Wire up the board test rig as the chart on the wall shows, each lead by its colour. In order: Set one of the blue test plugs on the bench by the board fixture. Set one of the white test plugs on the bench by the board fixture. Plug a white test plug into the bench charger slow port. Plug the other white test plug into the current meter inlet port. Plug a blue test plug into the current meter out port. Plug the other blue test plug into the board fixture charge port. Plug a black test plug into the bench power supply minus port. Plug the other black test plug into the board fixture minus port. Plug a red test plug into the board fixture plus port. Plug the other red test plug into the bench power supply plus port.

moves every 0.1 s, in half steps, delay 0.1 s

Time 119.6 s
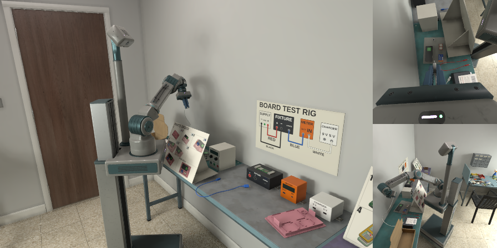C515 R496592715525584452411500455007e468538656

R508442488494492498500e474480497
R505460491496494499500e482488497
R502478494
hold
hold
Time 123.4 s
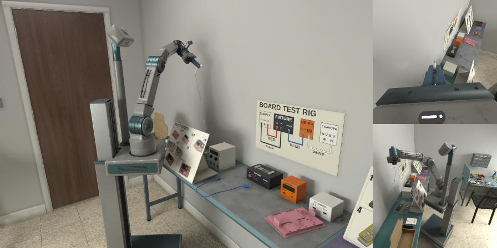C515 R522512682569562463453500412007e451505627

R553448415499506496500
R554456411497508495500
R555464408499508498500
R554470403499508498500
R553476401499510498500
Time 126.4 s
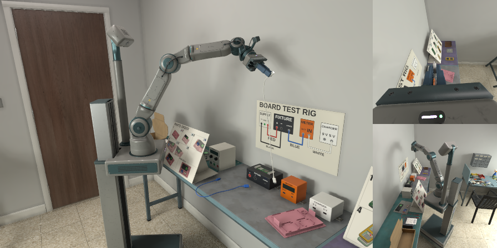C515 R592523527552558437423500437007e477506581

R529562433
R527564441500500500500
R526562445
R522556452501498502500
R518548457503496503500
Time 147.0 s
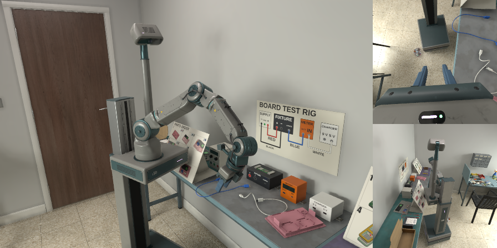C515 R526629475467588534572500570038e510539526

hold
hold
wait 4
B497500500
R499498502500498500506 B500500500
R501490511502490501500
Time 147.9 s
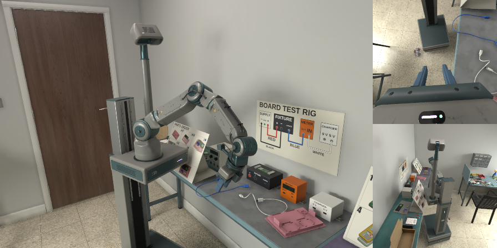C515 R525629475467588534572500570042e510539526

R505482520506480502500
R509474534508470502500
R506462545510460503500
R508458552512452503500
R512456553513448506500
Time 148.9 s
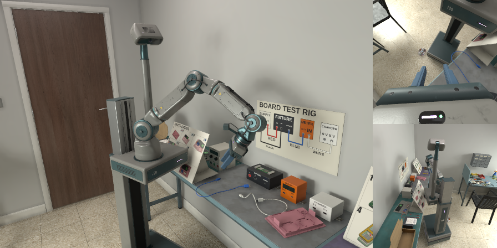C515 R530611496444581516508486599044e509527543

R514462554513448504500e487474546
R514464554513448504500
R514464552513448504500
R516466552513448506500
R516468552513448506500
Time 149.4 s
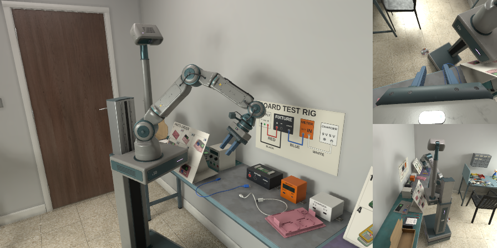C515 R534602510438578497463474589044e505520555

R516470554513446504500
R516470554513446504500
R516472554513448504500
R518476553513448504500
R518476553513448504500
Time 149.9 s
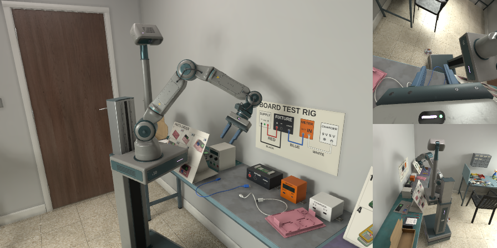C515 R539594524441577477428463559044e499514564

R518478553513448504500
R516480546512454503500
R514484539510460503500
R510486530508470502500
R509490521504480501500
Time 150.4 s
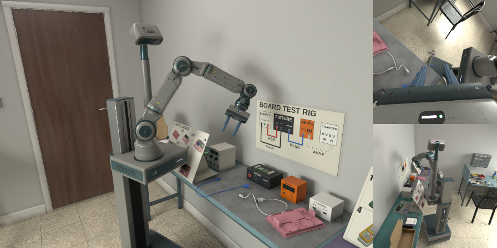C515 R543589536451579462413456521044e492509569

R504496509502490501500
hold
R500500500
hold
hold
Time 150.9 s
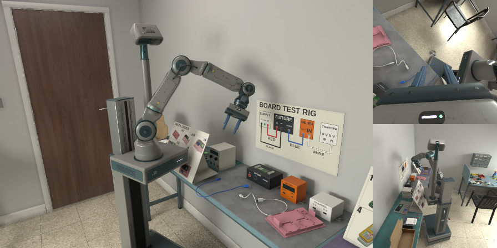C515 R544588538453579460412456515044e491508570

B499500502
B496500509
B491500521
R499498504 B485500536
B479499548
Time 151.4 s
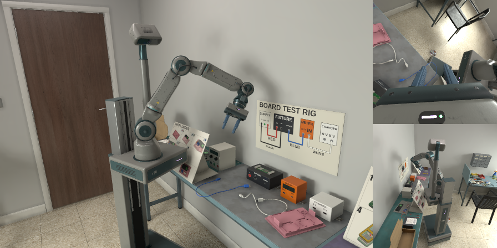C515 R544589543455579459411455512044e490508572

B475499559
B471498567
R499500502 B468498573
B466497579
B464497581
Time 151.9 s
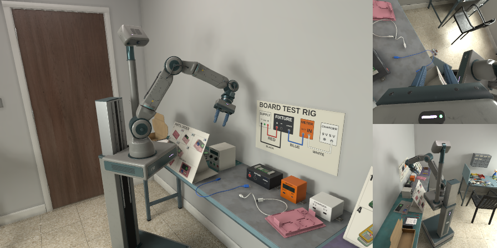C515 R538588574464579451411455494044e479508593

B464497582
B464497579
B466497577
B469498570
B473498562
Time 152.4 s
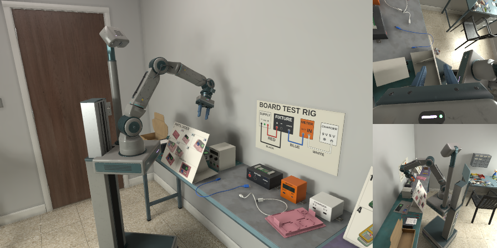C515 R518588616479579442416456469044e456508617

B476498552
B481499543
R501500498 B486499529
B492499517
hold
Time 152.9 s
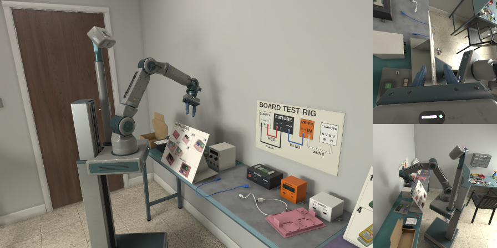C515 R499588638491579439423456454044e439508627

R501500496
hold
hold
hold
hold
hold
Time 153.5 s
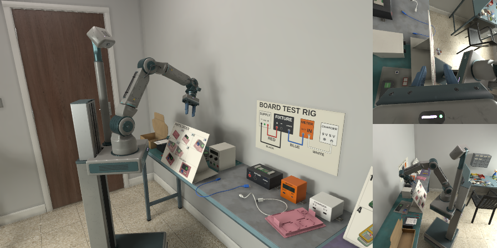C515 R499588638491579440423456454044e438508628

R497518497 B500500500
R491540495
R486560492
R484568491
R484564491
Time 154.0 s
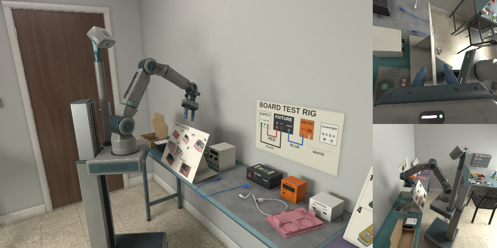C515 R498595637491579439423455454044e439509629

R486554492
R486546490
R484542489
R484536489
R488530492
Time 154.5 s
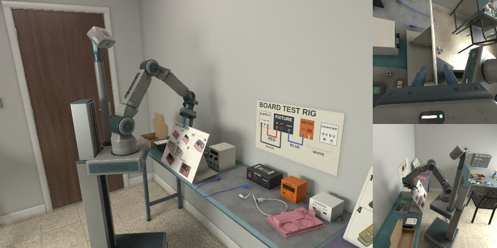C515 R493610634491579439423455454044e441511631

R491518495
hold
hold
R500498500500500500460
R502498501500500500460
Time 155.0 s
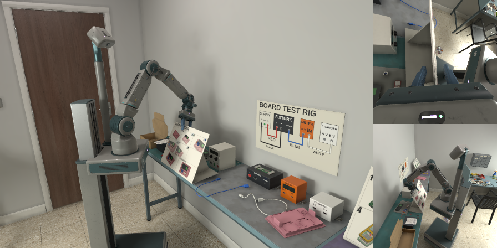C515 R492614634491579440423456454041e441511631

R500500500500500500474
hold
hold
hold
R505480505499500504500
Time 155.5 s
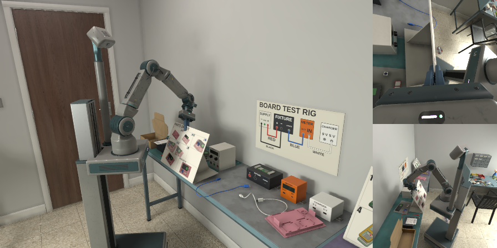C515 R492614634491579439423456454003e441511631

R506458514498500506500
R505434526499504504500
R498422537499508502500
R485414554503514497500
R475416566507520491500
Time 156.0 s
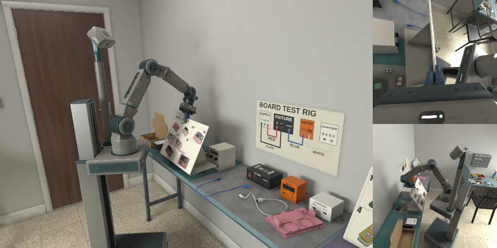C515 R492600640486579440423453457003e440510630

R471418567510526488500e470486502
R475424559511532491500
R484432549512538495500
R493440540511544497500
R501448532513550497500
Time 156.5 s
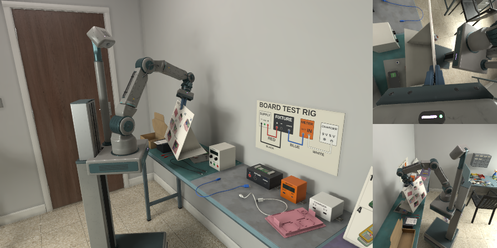C515 R487582655478585452411462474003e435507629

R506452524513554499500
R509458519512556501500
R511464513511556505500
R509472511509556507500
R509480507506558508500
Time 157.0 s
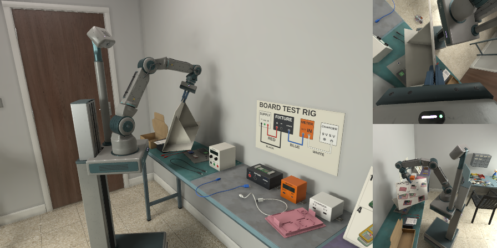C515 R488570662459589481409462519003e438508627

R508486500505558512500
R509490498504556514500
R511492497503556513500
R511494497503556513500
R509494496503556513500e494492484
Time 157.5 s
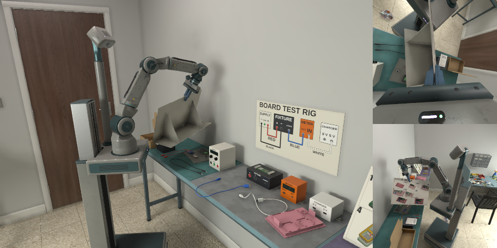C515 R490567662447584510435453559003e441507622

R508494494501558513500e490490485
R507494496497558512500
R508494494497556512500
R508494492497556512500
R510494493497558512500
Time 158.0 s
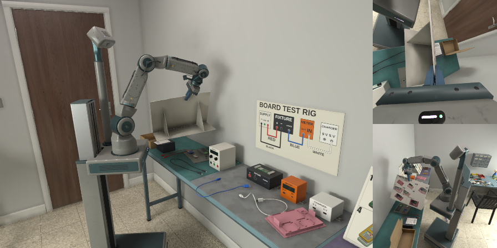C515 R493567661452579537478448583003e438504617

R512494495497558512500
R515494498497556510500
R522496504498556508500
R528496510500558506500
R533496516501558504500
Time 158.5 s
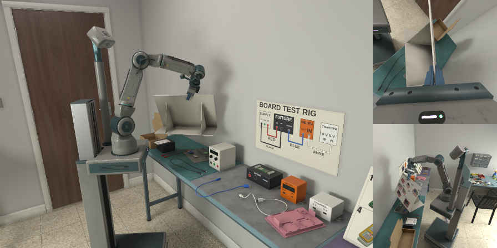C515 R496566661468578554523451584003e431500611

R539498517501558502500
R540498522501556502500
R537500529501554502500
R530506550502546501500
R519512572502536501500e490504526
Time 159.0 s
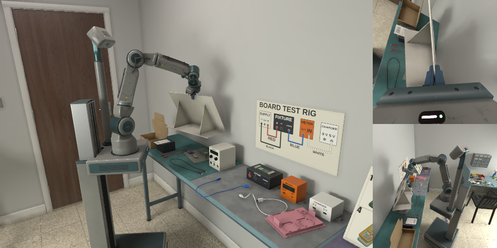C515 R507566667502577563566451558003e425497608

R503522592502524501500
R488530603500516500500
R470536600500508500500
R454540595502502501500
R445544592
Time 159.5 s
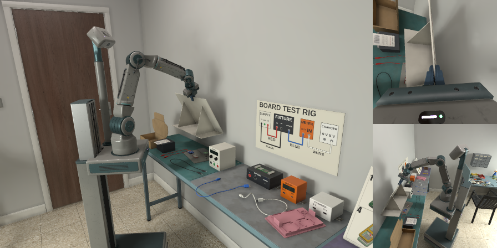C515 R505573691514577562575451545003e423499617

R443544592
R443544590
R443544590
R444546588
R444546586
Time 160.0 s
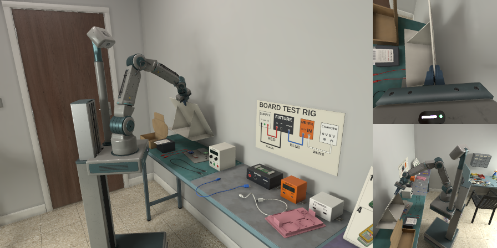C515 R492585715514577562574451545003e422502627

R448544581e493524554
R452542576e491526554
R455544570
R455546570
R456546569
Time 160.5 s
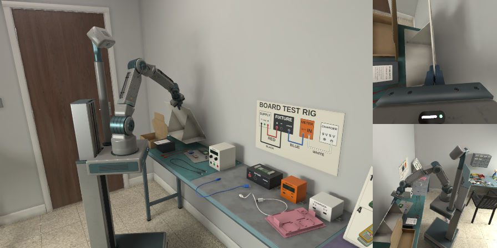C515 R479598735513577562574451545003e421509640

R456544567501500502500
R463538556
R473532542
R484524527
R487522515
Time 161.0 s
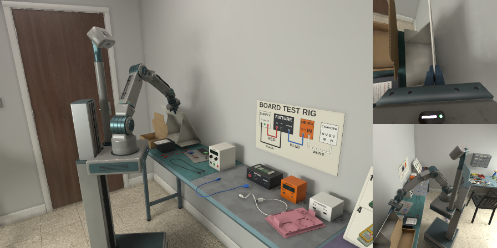C515 R471609750513577562575451545003e419517652

R494522507
R497524503
R499524504
R496522505
R498514501
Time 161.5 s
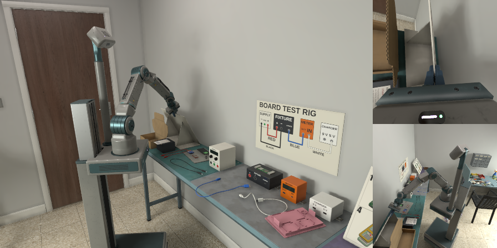C515 R469615752513577562575451545003e421520655

hold
hold
R502500501
R501502502501500502537
hold
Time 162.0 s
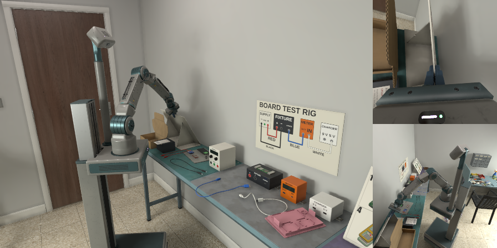C515 R469616752514577562574450546004e421521656

hold
hold
hold
hold
R491482495
R484462489
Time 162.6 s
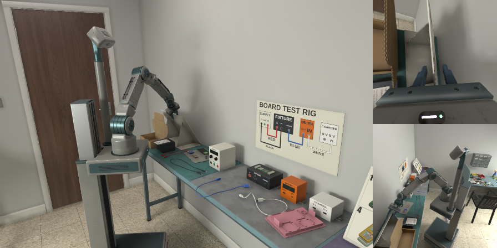C515 R469617752513577562574451545040e422521656

R477444479500498500500
R480440469499496502500
R491450450497490503500
R508466427493482502500e503464451
R524480409491476502500
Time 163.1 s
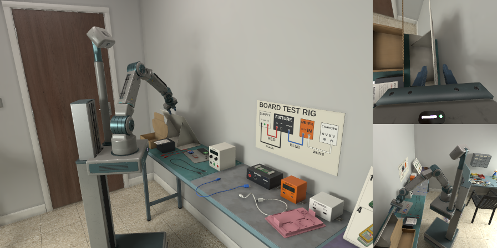C515 R465604746510577562573452548040e417513647

R532488401491474504500
R534492395490472506500
R534492393488470505500
R534492393488470505500
R534494393490470506500
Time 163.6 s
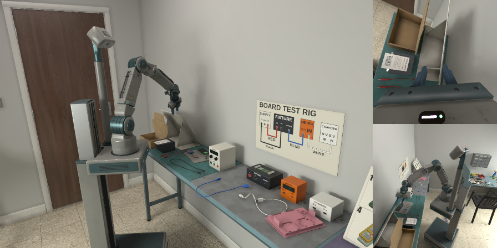C515 R472601721494582556561458567040e423506634

R536498394490470506500
R537502392489470503500e524500482
R538506394489470503500
R538512394488468505500
R541520393488468505500
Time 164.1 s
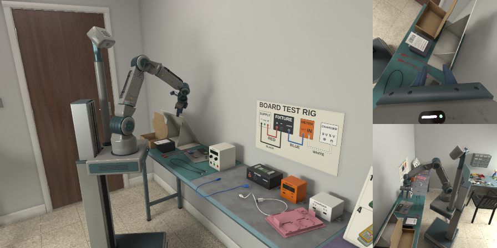C515 R480600693478586545543467584040e429505627

R540524395488468505500
R540526397488466505500
R540526397488466505500
R540528395488468505500
R542530395488468505500e546528507
